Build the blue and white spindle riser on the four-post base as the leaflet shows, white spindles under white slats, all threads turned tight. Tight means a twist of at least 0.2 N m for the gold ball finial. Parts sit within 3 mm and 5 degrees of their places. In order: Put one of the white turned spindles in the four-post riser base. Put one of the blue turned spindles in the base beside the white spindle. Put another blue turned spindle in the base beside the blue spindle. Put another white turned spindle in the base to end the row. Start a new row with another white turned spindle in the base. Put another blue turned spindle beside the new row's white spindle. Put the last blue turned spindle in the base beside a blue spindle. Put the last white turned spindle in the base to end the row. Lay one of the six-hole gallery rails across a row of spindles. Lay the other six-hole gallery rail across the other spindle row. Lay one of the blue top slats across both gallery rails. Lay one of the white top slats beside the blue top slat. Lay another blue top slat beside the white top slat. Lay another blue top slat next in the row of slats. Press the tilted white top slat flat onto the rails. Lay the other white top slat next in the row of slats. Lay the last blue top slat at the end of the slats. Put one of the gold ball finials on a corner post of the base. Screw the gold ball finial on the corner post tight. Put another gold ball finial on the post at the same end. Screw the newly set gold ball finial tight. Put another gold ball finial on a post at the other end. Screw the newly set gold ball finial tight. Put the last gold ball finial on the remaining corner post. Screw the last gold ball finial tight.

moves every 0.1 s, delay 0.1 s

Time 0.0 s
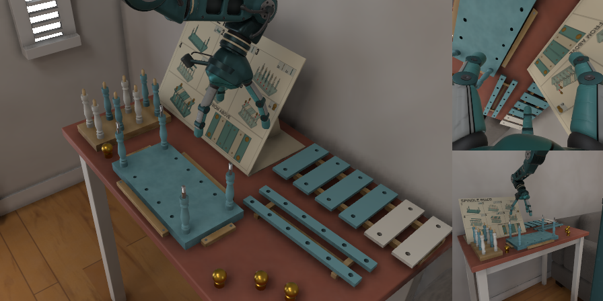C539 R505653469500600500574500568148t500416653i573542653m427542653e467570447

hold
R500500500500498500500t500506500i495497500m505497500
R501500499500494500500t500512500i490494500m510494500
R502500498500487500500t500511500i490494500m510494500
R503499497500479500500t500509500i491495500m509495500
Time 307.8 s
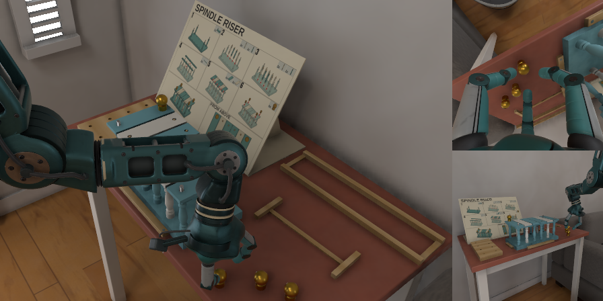C539 R501677388508596527528472592045t500469652i527516652m473515652e439602375

hold
hold
R500504500t500502500i498499500m502499500
R500508501501501499500t500505500i496498500m504498500
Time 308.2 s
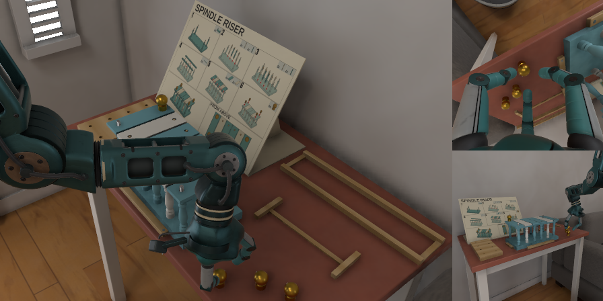C539 R501677388508596527528472592045t500469652i527516652m473515652e438602375

R501514501
R500518500t500505500i496498500m504498500
R500515500t500505500i496498500m504498500
R500510500i496498500m504498500
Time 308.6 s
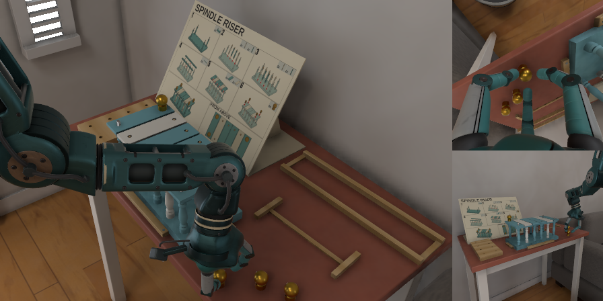C539 R501683388509596528529471591036t500474652i523513652m477513652e440602375

Rt500505500i496498500m504498500
R500501500t500505500i496498500m504498500
Rt500505500i496498500m504498500
Rt500499500i499500500m504497500
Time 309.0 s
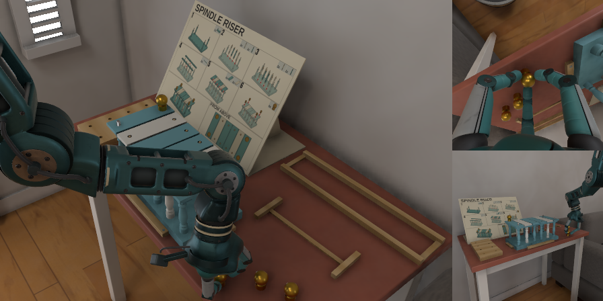C539 R501686388509596528529471591025t500480653i519511653m481511653e441601376

Rt500503498i496498498m504498498
R500500500t500507497i492495496m508495496
R500495500t500510496i489493494m510494494
R500488500
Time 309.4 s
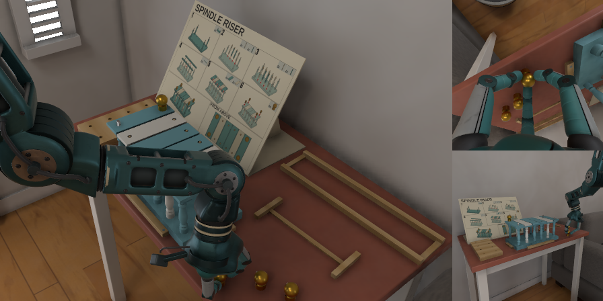C539 R501685388509596528529471591023t500481652i518510652m483510652e440601375

R500478500
R500468500
R497461501500498500500t500509496i489493495m511494495
R493458503500495501500
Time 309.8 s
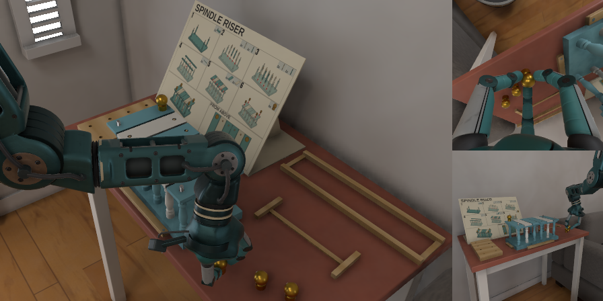C539 R501672388509596528528471591022t500481652i518510652m483510652e436602375

R485464507500490501500
R477473511500484500500
R466484515500477500500
R458491519500471500500
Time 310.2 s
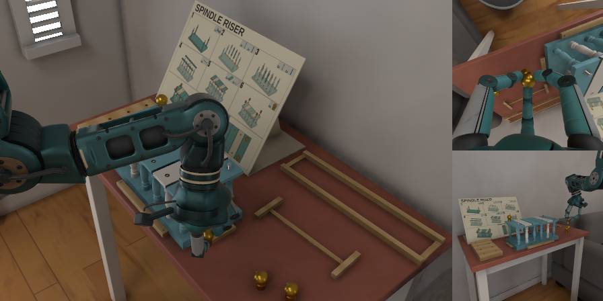C539 R491660393503596529507471596022t500481652i518510652m483510652e428604374

R453497521500468500500
R452499522500467500500
R452499521500467501500
R452499521500467501500
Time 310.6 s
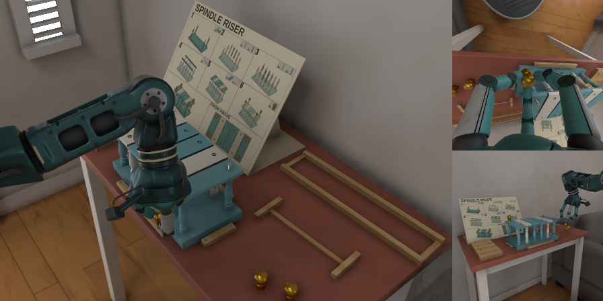C539 R473659401491596526466472590022t500481652i518510652m483510652e416605370

R453500522500467500500
R452500522501467500500
R451499522501467501500
R451499522501467501500
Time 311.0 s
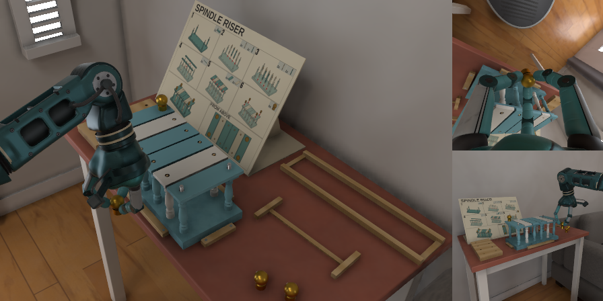C539 R452659410480596518428473563022t500481652i518510652m483510652e409604361

R452500523501467501500
R452500523501467501500
R453501523501468501500
R455504522501470501500
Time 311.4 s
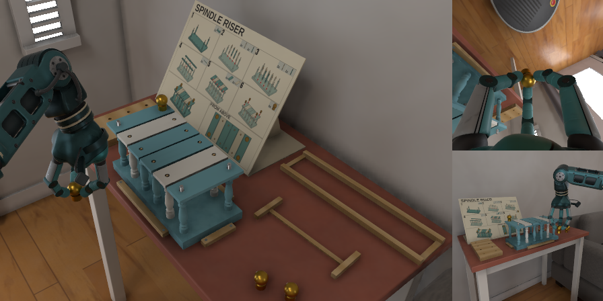C539 R428658420473596504405473516022t500481652i518510652m483510652e415603355

R462512518500475501500
R471520514500481501500
R482526510501488501500
R490527505501493501500
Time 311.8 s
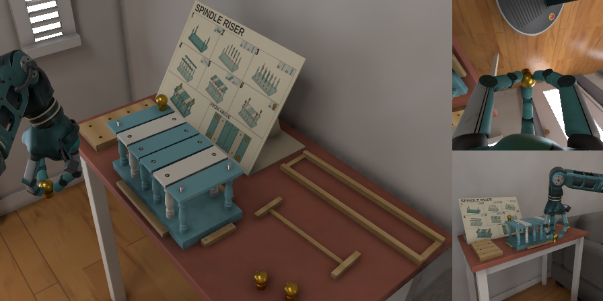C539 R415666425473596496405473487022t500481652i518510652m483510652e418604359

R496521502
R499514501i489492495
R501507500i489492495
Ri489492495
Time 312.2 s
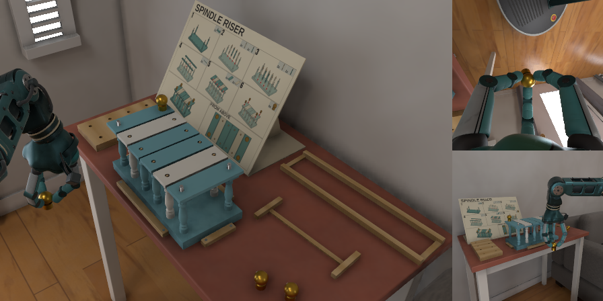C539 R414673426473596496405472484022t500481652i518510652m483510652e418604360

R500500500i489492495
Ri489492494
Ri489492494
R500500500i489492494
Ri489492495
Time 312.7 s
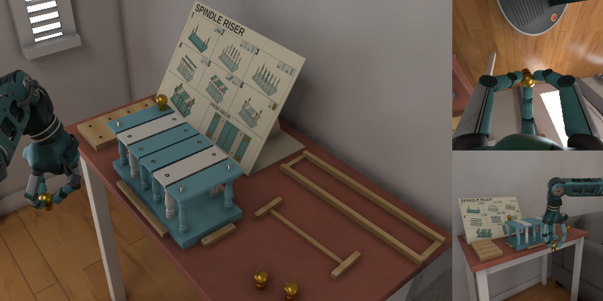C539 R414673426473596496405472484022t500481652i518510652m483510652e418604360

R500501500i489492495
Ri489492494
Ri489492494
Ri489492494
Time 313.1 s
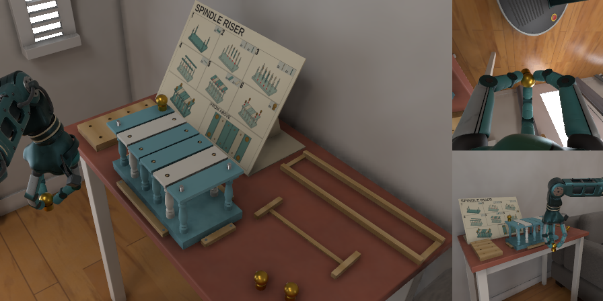C539 R414673426473596496405472484022t500481652i518510652m483510652e418604360

Ri489492494
Ri489492494 B500500498
Ri489492494 B499500491
Ri489492494 B497500481
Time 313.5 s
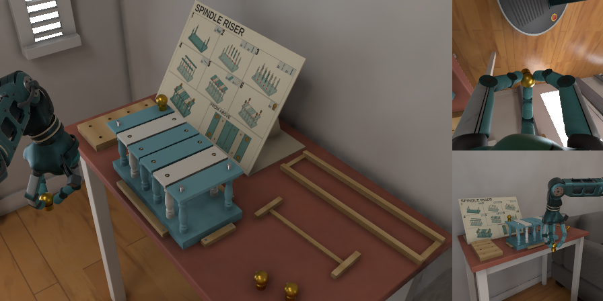C539 R415673426473596496405472485022t500481652i518510652m483510652e418604360

R500500500i489492494 B496500471
Ri490492494 B495500462
Ri490492494m511493495 B494500453
Ri490492495m511493495 B492500445
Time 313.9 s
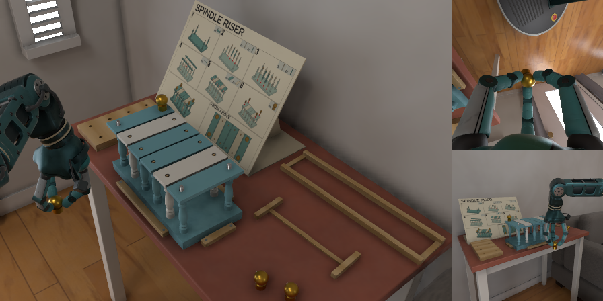C539 R420673424472596499404472494022t500481652i518510652m483510652e418604358

R501500500i490492495m511493495 B491500438
Ri490492495 B491501432
Ri489491494m510493494 B491501427
Ri489491494m510493494 B490501423
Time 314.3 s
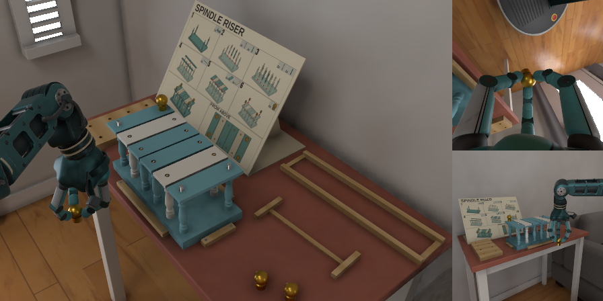C539 R432673417473596504405472512022t500481652i518510652m483510652e417604353

Ri489491494m510493494 B489501421
Ri489491494m510493495 B489501419
Ri490491494m510493495 B489501419
Ri490491494m510493495 B489501419
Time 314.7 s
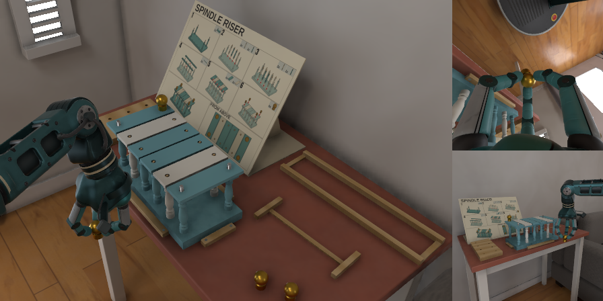C539 R446673404475596511411472537022t500481652i518510652m483510652e414604346

Ri490491494m510493495 B489501421
Ri490491495m510493495 B490501425
Ri490491495m510493495 B490501429
Ri490491495m510493495 B491501435
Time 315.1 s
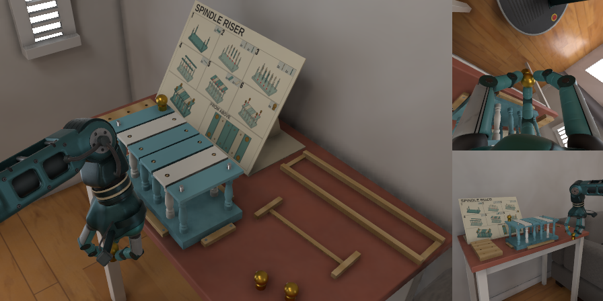C539 R454673390478596517422472556022t500481652i518510652m483510652e410604341

Ri490491494m510493495 B492501442
Ri490491494m510493495 B493500449
Ri490491494m510493495 B494500457
Ri490491495m510493495 B495500466
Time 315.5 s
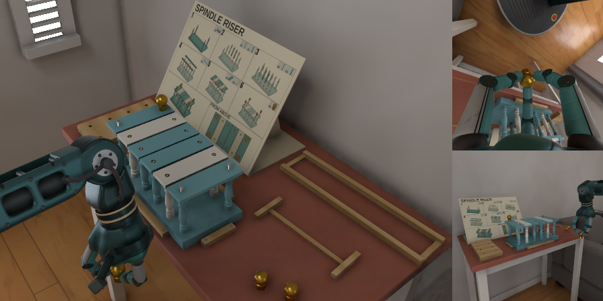C539 R458673380481596520432472568022t500481652i518510652m483510652e407604339

Ri490491495m510493495 B497500475
Ri490491495m510493495 B498500484
R500500501i490491494m510493495
Ri490491494m510493495
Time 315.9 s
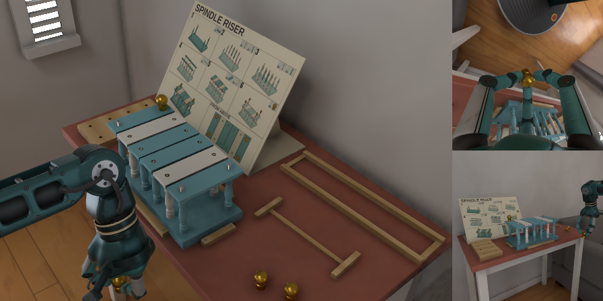C539 R459673376482596521436472571022t500481652i518510652m483510652e406604338

Ri490491494m510493495
Ri490491495m510493495
Ri490491495m510493495
Ri490491495m510493495
Ri490491494m510493495
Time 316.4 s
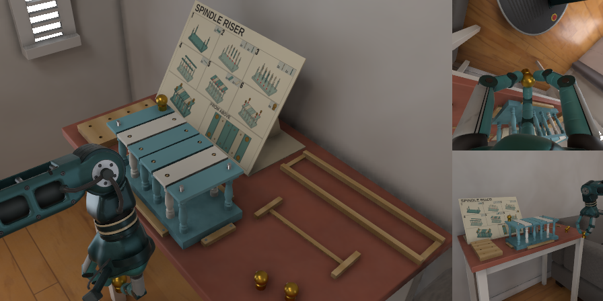C539 R459673377482596521436472571022t500481652i518510652m483510652e406604338

Ri490491494m510493495
Ri490491494m510493495
Ri490491494m510493495
R500499501500499500500i490491494m510493495
R499498506500497500500i490491494m510493495
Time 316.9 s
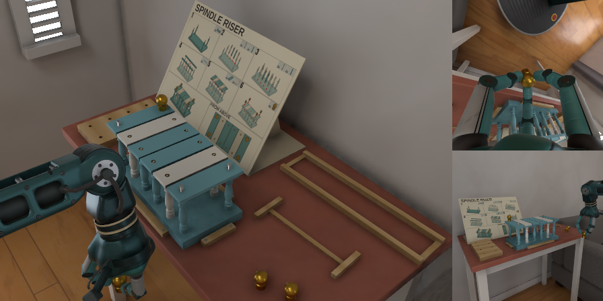C539 R459673377482596521435472571022t500481652i518510652m483510652e406604338

R498496512500493500500i490491494m510493495
R497493522500486500500i490491494m510493495
R496489533500480500500t500510495i490491494m510493495
R495486543500474500500i490491495m510493496
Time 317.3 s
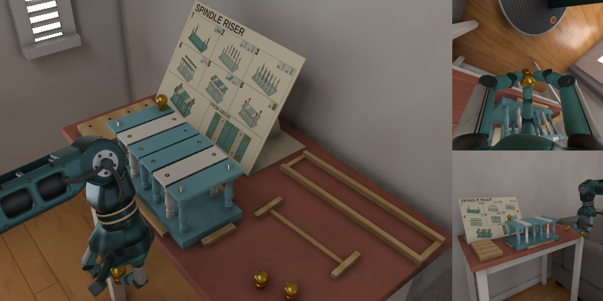C539 R458671384479596518425473561022t500481652i518510652m483510652e410604340

R494484549500470500500t500510496i490491495m510493496
R493483552500468500500i490491495m510493495
R492482553500468500500i490490494m510493494
R492482553501468500500i490490494m510493494
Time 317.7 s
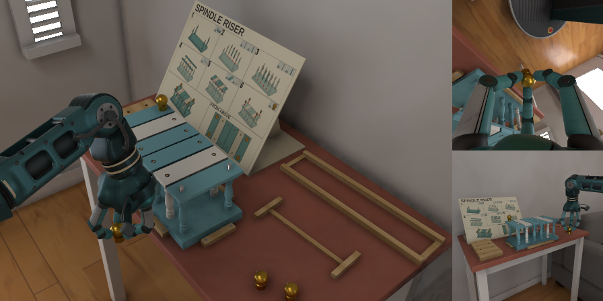C539 R455664405474596506406474522022t500482652i518510652m483510652e418604351

R492482552501468500500i490490495m510493495
R492483552501468500500i490490494m510493495
R492483553501468500500i490490494m510493495
R492482553500468500500i490490494m510493495
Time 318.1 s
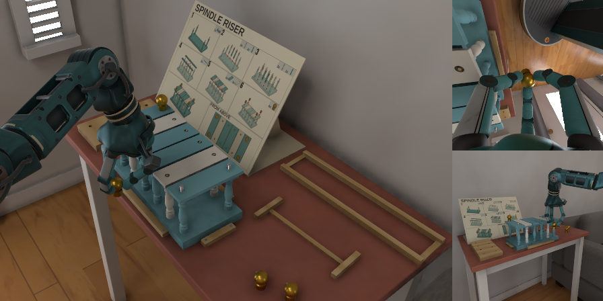C539 R451657427475596493407474476022t500482652i518510652m483510652e424601368

R492482553500467500500i490490494m510493495
R492482552501467500500i490490494m510493495
R492483551501468500500i490490494m510493495
R492486549501470500500i490490494m510493495
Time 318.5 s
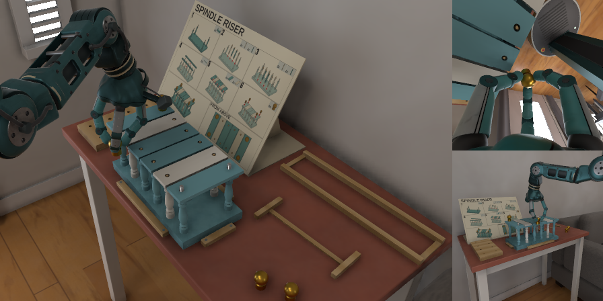C539 R448649449481596481429474434022t500482652i518510652m483510652e427591388

R493489545501473500500i490490494m510493495
R494494537501478500500i490490494m510493495
R496499527502484500500i490490494m510493495
R498504515501490500500i490490494m510493495
